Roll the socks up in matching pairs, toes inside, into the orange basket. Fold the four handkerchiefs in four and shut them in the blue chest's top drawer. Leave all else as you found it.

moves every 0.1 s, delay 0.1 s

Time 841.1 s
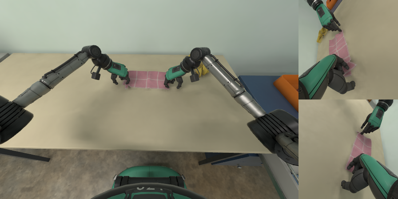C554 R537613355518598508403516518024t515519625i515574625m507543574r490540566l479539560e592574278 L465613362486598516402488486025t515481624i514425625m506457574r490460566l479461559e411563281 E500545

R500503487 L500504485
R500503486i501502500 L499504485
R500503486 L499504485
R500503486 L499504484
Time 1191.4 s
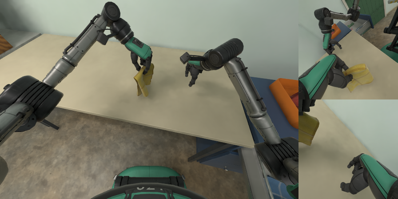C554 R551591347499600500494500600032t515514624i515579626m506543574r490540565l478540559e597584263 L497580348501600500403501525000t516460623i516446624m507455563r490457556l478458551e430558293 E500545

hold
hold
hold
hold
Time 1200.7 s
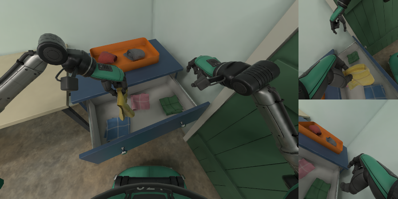C554 R547576335491593536478463590032t515514624i515579626m506543574r490540565l478540559e606586243 L476581317500600500409500459000t515460623i516446624m507455563r490457556l478458551e393564260 E500545

hold
hold
hold
hold
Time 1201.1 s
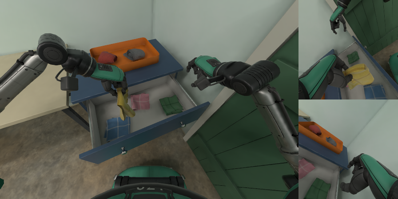C554 R547576335491593536478463590032t515514624i515579626m506543574r490540565l478540559e606586243 L476581317500600500409500459000t515460623i516446624m507455563r490457556l478458551e393564260 E500545

hold
hold
hold
hold
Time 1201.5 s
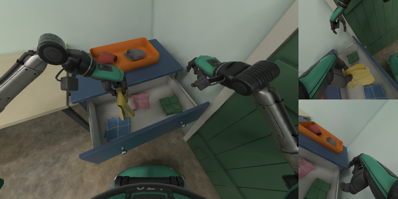C554 R547576335491593536478463590032t515514624i515579626m506543574r490540565l478540559e606586243 L476581317500600500409500459000t515460623i516446624m507455563r490457556l478458551e393564260 E500545

hold
hold
hold
hold
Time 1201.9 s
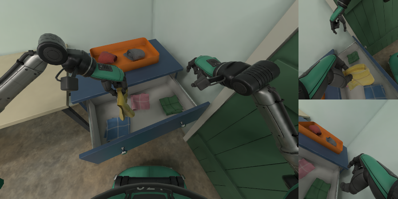C554 R547576335491593536478463590032t515514624i515579626m506543574r490540565l478540559e606586243 L476581317500600500409500459000t515460623i516446624m507455563r490457556l478458551e393564260 E500545

hold
L502509500500499500500
L504518501499497500500
L505522501499497500500
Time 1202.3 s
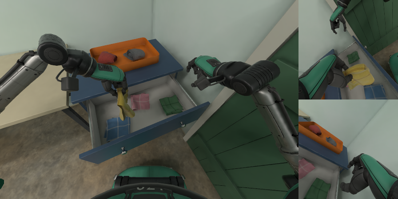C554 R547576335491593536478463590032t515514624i515579626m506543574r490540565l478540559e606586243 L476583317500600500409500459000t515460623i516446624m507455563r490457556l478458551e393564260 E500545

L506521501499497499500
L506522500499497499500
L505522500499496500500
L505522500499496500500
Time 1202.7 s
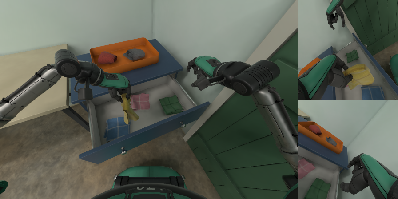C554 R547576335491593536478463590032t515514624i515579626m506543574r490540565l478540559e606586243 L479592318501600498411500455000t515460623i516446624m507455563r490457556l478458551e394568258 E500545

L505521501500497500500
L504522501500497500500
L503521501499497500500
L502522500499497500500
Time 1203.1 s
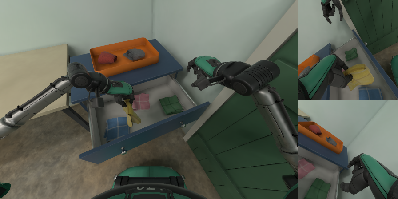C554 R547576335491593536478463590032t515514624i515579626m506543574r490540565l478540559e606586243 L481601318501600497413500450000t515460623i516446624m507455563r490457556l478458551e396571257 E500545

L502521500499497500500
L502522500499497500500
L502521500499497499500
L501522500499497500500
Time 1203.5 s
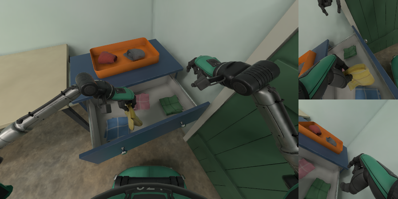C554 R547576335491593536478463590032t515514624i515579626m506543574r490540565l478540559e606586243 L482611318502600495416498446000t515460623i516446624m507455563r490457556l478458551e397574255 E500545

L501520501499497500500
L501512500
L501504500
hold
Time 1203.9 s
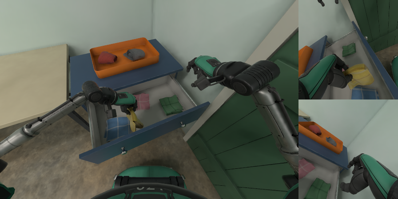C554 R547576335491593536478463590032t515514624i515579626m506543574r490540565l478540559e606586243 L482619319502600493418498443000t515460623i516446624m507455563r490457556l478458551e398576253 E500545

hold
hold
R500504500e500504500 L500504500e500504500
R500513500e499513501 L500513499e500514500
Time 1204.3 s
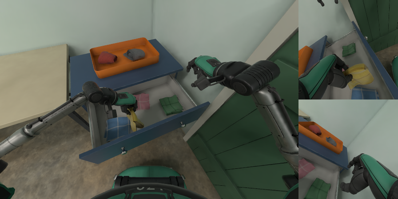C554 R547576335491593536478463590032t515514624i515579626m506543574r490540565l478540559e606586243 L482619319502600493418498443000t515460623i516446624m507455563r490457556l478458551e398576253 E500545

R500522501499500500500e499523502 L500521499499500500500e500524501
R500524501e499527504 L500523500e499527502
R500519501e500526506 L500519501e498526503
R499510499501500500500e500519505 L500511501501500500500e498518502
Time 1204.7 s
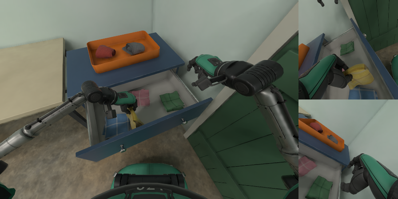C556 R547577332491593535478463590032t515514624i515579626m506543574r490540565l478540559e606586240 L482619315502600492418497443000t515460623i516446624m507455563r490457556l478458551e398577250 E500545

R500501498e500508503 L500502500e499508501
L500497500
R500499499
hold
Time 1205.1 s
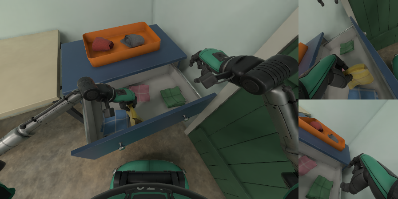C557 R547573329491593536478462590032t515514624i515579626m506543574r490540565l478540559e606585239 L482616313502600493418498443000t515460623i516446624m507455563r490457556l478458551e398576248 E500545

hold
hold
hold
hold
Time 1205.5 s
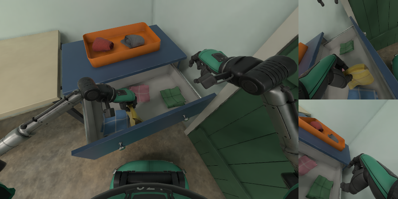C557 R547574330491593536478463590032t515514624i515579626m506543574r490540565l478540559e606585239 L482616313502600493418498443000t515460623i516446624m507455563r490457556l478458551e398576248 E500545

hold
hold
hold
hold
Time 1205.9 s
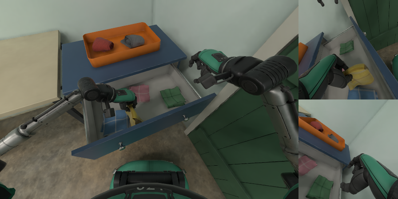C557 R547574330491593536478463590032t515514624i515579626m506543574r490540565l478540559e606585239 L482616313502600493418498443000t515460623i516446624m507455563r490457556l478458551e398576248 E500545

hold
hold
hold
hold
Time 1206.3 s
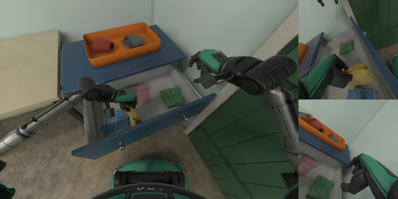C557 R547574330491593536478463590032t515514624i515579626m506543574r490540565l478540559e606586239 L482616313502600493418498443000t515460623i516446624m507455563r490457556l478458551e398576248 E500545

hold
hold
hold
hold
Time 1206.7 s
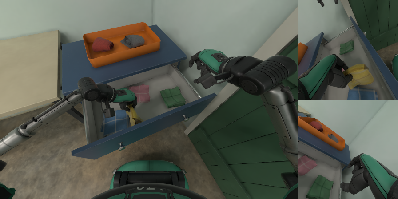C557 R547574330491593536478463590032t515514624i515579626m506543574r490540565l478540559e606586239 L482616313502600493418498443000t515460623i516446624m507455563r490457556l478458551e398576248 E500545

L498504500
L496509499500500501500
L496511499
L497510500500500501500
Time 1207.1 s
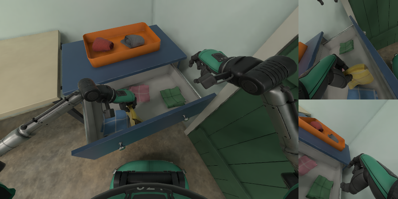C557 R547574330491593536478463590032t515514624i515579626m506543574r490540565l478540559e606586239 L482618313502600493418497443000t515460623i516446624m507455563r490457556l478458551e398576248 E500545

L503509502499500501500
L509507504498500502500
L513506505
L513506506499500502500
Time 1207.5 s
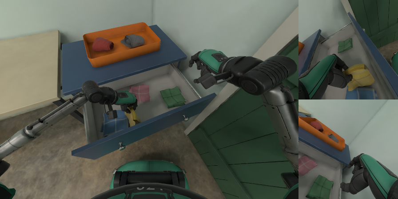C557 R547574330491593536478463590032t515514624i515579626m506543574r490540565l478540559e606586239 L483622314500600491418495444000t515460623i516446624m507455563r490457556l478458551e400578249 E500545

L512506506499500502500
L512506506499500502500
L511505505498500502500
L511504504498500503500
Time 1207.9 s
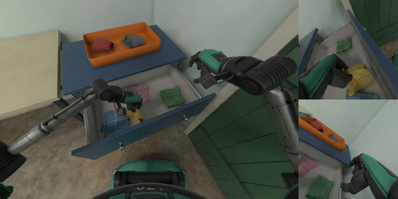C557 R547574330491593536478463590032t515514624i515579626m506543574r490540565l478540559e606586239 L488625316497599490418492444000t515460623i516446624m507455563r490457556l478458551e406581253 E500545

L510503504499499503500
L510504504499499503500
L510504505498500503500
L511504505498500503500
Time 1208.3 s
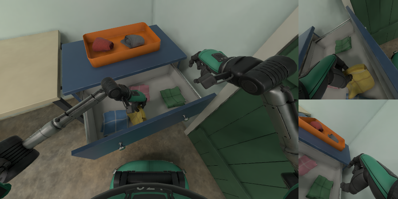C557 R547574330491593536478463590032t515514624i515579626m506543574r490540565l478540559e606585239 L492627318493599487419487443000t515460623i516446624m507455563r490457556l478458551e411583257 E500545

L510504504498500503500
L509503504499500503500
L506502502
L502500501
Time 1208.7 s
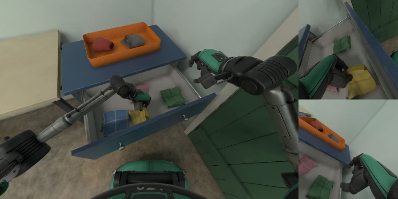C557 R547574330491593536478463590032t515514624i515579626m506543574r490540565l478540559e606585239 L496628319489598484419482444000t515460623i516446624m507455563r490457556l478458551e417584262 E500545

hold
hold
hold
L504501502498500501500
L508502504497500503500
